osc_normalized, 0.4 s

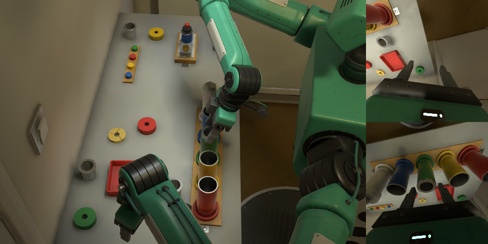R 375 52 152, 33 6 -94, -18 98 0, 60. L 474 399 210, 17 -4 -99, 25 97 0, 71. Camera 267 815 1085, 15 -63 -76, -97 -24 1

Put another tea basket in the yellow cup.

[0.021, 0.041, 0.086, -0.005, 0.009, 0.007, -0.14, 0.000, 0.000, 0.000, 0.000, 0.000, 0.000, -0.28]
